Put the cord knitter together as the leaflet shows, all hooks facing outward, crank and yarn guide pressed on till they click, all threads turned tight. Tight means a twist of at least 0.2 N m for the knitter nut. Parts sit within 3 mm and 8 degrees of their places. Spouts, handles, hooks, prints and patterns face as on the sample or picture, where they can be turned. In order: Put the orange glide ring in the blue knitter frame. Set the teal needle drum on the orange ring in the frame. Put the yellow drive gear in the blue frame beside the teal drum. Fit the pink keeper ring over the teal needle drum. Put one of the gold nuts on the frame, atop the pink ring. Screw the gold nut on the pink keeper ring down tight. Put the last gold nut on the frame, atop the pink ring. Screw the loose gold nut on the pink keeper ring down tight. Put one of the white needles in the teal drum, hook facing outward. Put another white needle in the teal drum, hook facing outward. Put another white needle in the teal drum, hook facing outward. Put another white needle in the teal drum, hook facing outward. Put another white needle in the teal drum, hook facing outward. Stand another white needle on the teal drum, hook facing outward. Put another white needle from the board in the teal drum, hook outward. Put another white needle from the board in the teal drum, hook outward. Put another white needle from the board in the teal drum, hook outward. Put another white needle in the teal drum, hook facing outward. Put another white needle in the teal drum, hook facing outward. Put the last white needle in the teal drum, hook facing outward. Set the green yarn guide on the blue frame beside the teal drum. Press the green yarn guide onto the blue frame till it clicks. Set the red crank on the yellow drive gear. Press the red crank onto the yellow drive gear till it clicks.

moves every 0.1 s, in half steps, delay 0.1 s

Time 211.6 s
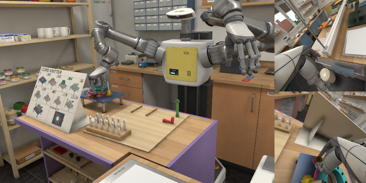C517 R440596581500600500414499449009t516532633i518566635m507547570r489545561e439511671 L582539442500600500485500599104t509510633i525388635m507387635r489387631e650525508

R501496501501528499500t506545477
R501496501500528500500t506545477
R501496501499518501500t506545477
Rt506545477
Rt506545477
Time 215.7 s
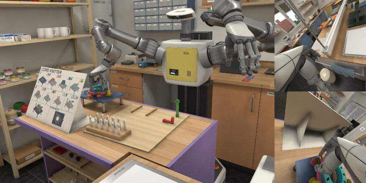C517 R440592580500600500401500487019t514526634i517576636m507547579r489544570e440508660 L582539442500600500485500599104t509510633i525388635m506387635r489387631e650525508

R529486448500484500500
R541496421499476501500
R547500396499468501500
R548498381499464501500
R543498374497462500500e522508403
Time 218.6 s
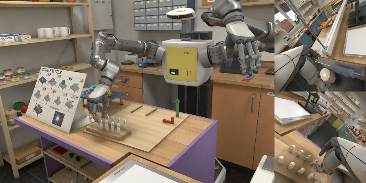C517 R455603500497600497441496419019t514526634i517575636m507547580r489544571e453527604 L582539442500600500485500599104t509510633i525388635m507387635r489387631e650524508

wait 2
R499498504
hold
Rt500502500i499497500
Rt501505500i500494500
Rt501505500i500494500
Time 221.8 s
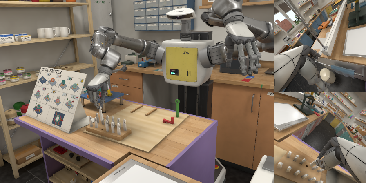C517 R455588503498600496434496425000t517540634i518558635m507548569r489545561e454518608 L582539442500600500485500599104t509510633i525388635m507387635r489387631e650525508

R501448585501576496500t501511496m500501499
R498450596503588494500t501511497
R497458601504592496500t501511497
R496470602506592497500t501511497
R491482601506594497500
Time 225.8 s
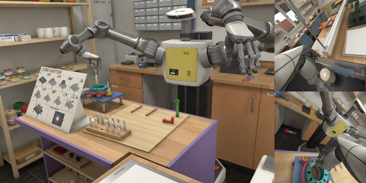C517 R433575612508600503594492533000t517540634i518558636m507547572r489545564e439512674 L582538442500600500485500599104t509510633i525388635m506387635r489387631e650525508

R501514501t501504499i501497499r500501500
R501512501i500497499m500500502r500500502
R503506503t501503499i500498499m500500503
R503502503t501502499m500500504r500499503
hold
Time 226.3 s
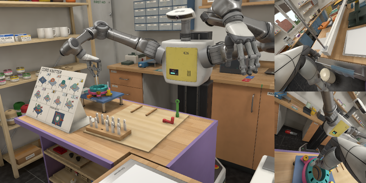C517 R433578612508600504593491535000t517540634i518559636m507547573r489545564e438512673 L582538442500600500485500599104t509510633i525388635m507387635r489387631e650525508

R501498501t501504499i501496499m500500502r500499502
Rt501508498i501492497m500500499r499500500
R501502501t502513496i502487495m500500497r500501497
R501512501t502511497i502488496
R501522501t501510497i502489496m500500497r500501497e491518495
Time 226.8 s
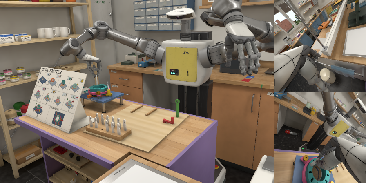C517 R433578612508600504593491535000t517541634i518558635m507548574r489545566e438513673 L582538442500600500485500599104t509510633i525388635m507387635r489387631e650525508

R501532501i501490497m500500497r500501497e490524496
R501532501t501507498i501493498m500500497
R501526501t501505498i501495498m500501498
R503516503t501504499i501496498m500501500r500500501
Rt501503499i501497499m500500502r500499502
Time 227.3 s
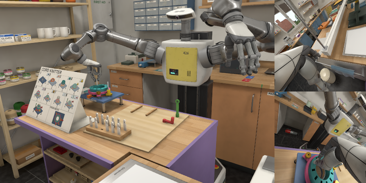C517 R433586612508600504593491535000t517540634i518558636m507548569r489546561e437517673 L582539442500600500485500599104t509510633i525388635m506387635r489387631e650525508

Rm500499503r500499503
Rt501507498i501493498
Rt501506499r499500500
Rt500503499i500497499m500500499r500500499
Rt500499500i500501500
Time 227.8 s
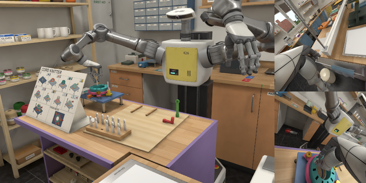C517 R434587612508600504593491535000t517540634i518558636m507547572r489545564e436517673 L582538442500600500485500599104t509510633i525388635m506387635r489387631e650525508

R501498501
Rt500499500i500501500
Rt500499500i500501500
Rt500499500i500502500
Rt500497500i500504500
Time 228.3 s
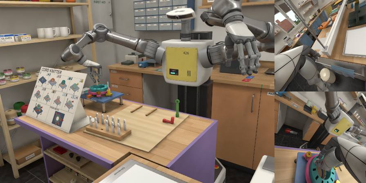C517 R434587612508600504593491535000t516538634i518560636m507548571r489545563e437517673 L582538442500600500485500599104t509510633i525388635m507387635r489387631e650525508

Ri499505500m500500502r500499503
Rt500499500m500501504r500499505
Rm500501504r500499506
R501490501m500501504
R501476501r500500503
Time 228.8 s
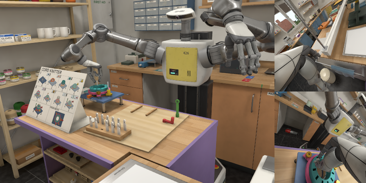C517 R434587612508600504593491535004t516536634i517565636m507548575r489544568e436517673 L582538442500600500485500599104t509510633i525388635m506387635r489387631e650525508

R501466499499498501500m500500502
R504468493499492501500m500500502
R511478480499478499500
R515490460496460499500m500499501
R522496441494442500500m500499501
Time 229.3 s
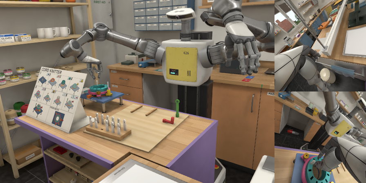C517 R434580610508600504590491542004t516536634i517565636m507549579r489544571e437515671 L582538442500600500485500599104t509510633i525388635m507387635r489387631e650525508

R527498424494424500500e510486389
R532498412493412502500m500499501e519484376
R535498409492408500500e526486380
R535498409492408500500e534484390
R533496408492408503500e548470395
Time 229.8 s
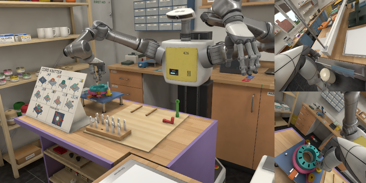C517 R441580589506600503541495591004t516536634i517565636m507547580r489544571e440512644 L582539442501600500485500599104t509510633i525388635m507387635r489387631e650525508

R532498410492408503500e553468404
R532496410492406503500e548478419
R530498408492406503500e544484432
R530500408492406503500e543486442
R530500408494406503500
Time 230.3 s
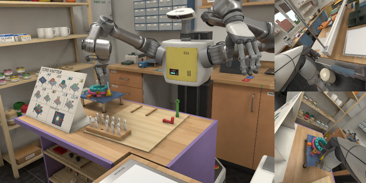C517 R449580563504600501456501590004t516536634i517565636m507547580r489544571e453505621 L582539442500600500485500599104t509510633i525388635m506387635r489387631e650525508

R530506408494406503500
R530516411493408505500
R530524411492406503500
R529530410494406503500
R527534408494406503500
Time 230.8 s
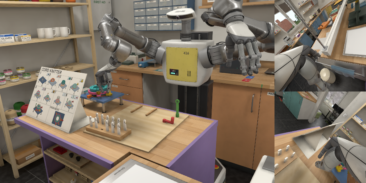C517 R458584538501600500403501523004t516536634i517565636m507547580r489544571e460504611 L582539442500600500485500599104t509510633i525388635m506387635r489387631e650525508

R530536408494408503500
R529536410494408503500
R526534418494414503500
R523532431493426502500
R515526448494444500500
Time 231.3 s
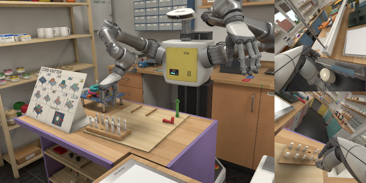C517 R466593513498600500418498442004t516536634i517565636m507547580r489544571e459512606 L582539442500600500485500599104t509510633i525388635m507387635r489387631e650525508

R507514469494464500500
R502506486494482500500
R501502496497492500500
R500500500499496499500
hold
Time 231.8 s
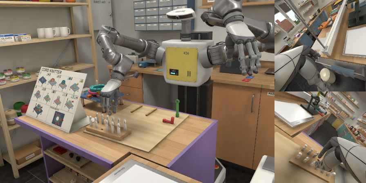C517 R469598504497600497440496420004t516536634i517565636m507547580r489544571e457518604 L582539442500600500485500599104t509510633i525388635m506387635r489387631e650525508

hold
hold
hold
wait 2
R497498506
hold
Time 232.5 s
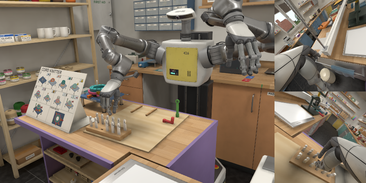C517 R469598504498600497441496420004t516536634i517565636m507547580r489544571e457519605 L582539442500600500485500599104t509510633i525388635m506387635r489387631e650525508

hold
hold
R502504504
R503512503
R500520503500498500500
R500526503
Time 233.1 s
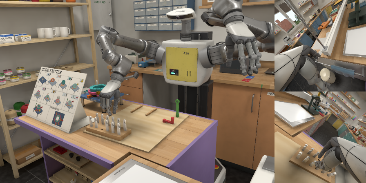C517 R469599504498600497441496420004t516536634i517565636m507547580r489544571e456519605 L582539442500600500485500599104t509510633i525388635m507387635r489387631e650525508

R500524503
R500516503
hold
hold
hold
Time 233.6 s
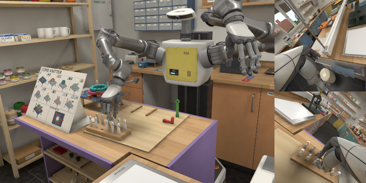C517 R468604504498600497441496419004t516536634i517565636m507547580r489544571e456522604 L582539442500600500485500599104t509510633i525388635m507387635r489387631e650525508

Rt500504500i500496500
Rt500502499i500498499
Rt501507498i501493498m500500498r500500499
Rt500502500i500498500m499500500r500499500
Ri500499500
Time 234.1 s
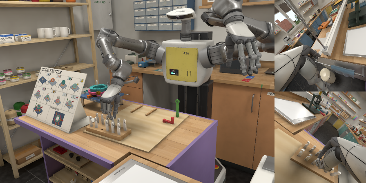C517 R469604504498600497441496419000t517540633i518561634m507547579r489544571e456522604 L582539442500600500485500599104t509510633i525388635m506387635r489387631e650525508

Rt500504498i501495498m500500499r500500499
Rt501510496i502490496m500500496r500500497
Rt501510496r500500497
Rt500510497m500500497r500500497
Rt500509497m500500497r500500497
Rt500509497m500500497r500500497
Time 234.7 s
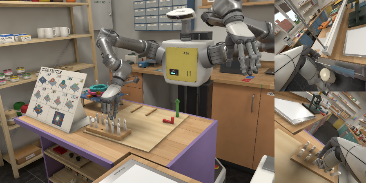C517 R469604504498600497441496419000t517542633i518559634m507547576r489543568e456522604 L582539442500600500485500599104t509510633i525388635m506387635r489387631e650525508

Rt500509497m500500497r500501497
Rt500509497m500500497r500501497
R499496504
R499488504t500509497m500500497r500501497
R500476503
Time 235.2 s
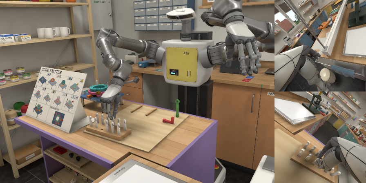C517 R468604504498600497441496419000t517542633i518559634m507547571r489544563e456522604 L582539442500600500485500599104t509510633i525388635m507387635r489387631e650525508

R500462503t501509497m500501497r500501498
R499454504500502500500
R499448507500506500500
R496448516500514500500
R493448531500530500500
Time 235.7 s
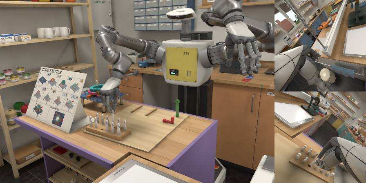C517 R468594505498600497440496420000t517542633i518559634m507548568r489546560e456517606 L582539442500600500485500599104t509510633i525388635m507387635r489387631e650525508

R488448549500550497500e517454508
R483448563498568496500
R480446574498582496500
R479448582501590496500
R476454584503592494500
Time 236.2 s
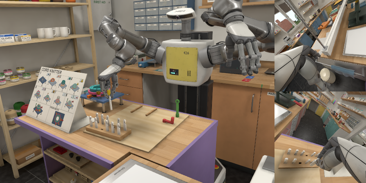C517 R465581518499600496409497459000t517542633i518559634m507548568r489546560e460505610 L582539442500600500485500599104t509510633i525388635m507387635r489387631e650525508

R476466584504594496500
R475478586504594496500e510492495
R476490584504594496500
R476496584504594496500e493508502
R475500586504594496500e493502507
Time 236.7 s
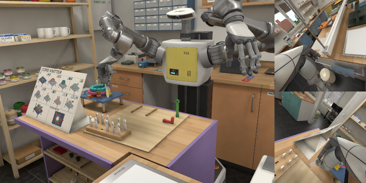C517 R459573540501600496410503543000t517542633i518559634m507548568r489546560e462500612 L582539442500600500485500599104t509510633i525388635m506387635r489387631e650525508

R475498586504594496500e485504516
R478498586504594496500e470516527
R475500586505594494500e460522537
R475502586504594493500e455524548
R475502586504594496500e454522561
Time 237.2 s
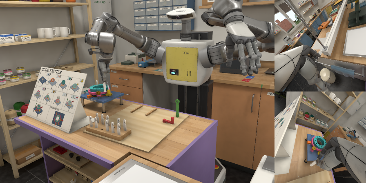C517 R453572562502600497475504597000t517542633i518559634m507548568r489546560e455501620 L582539442500600500485500599104t509510633i525388635m506387635r489387631e650525508

R477500587505594494500e455520573
R477500587505594494500
R475500586505594494500
R476500584505594494500
R476502584505592494500
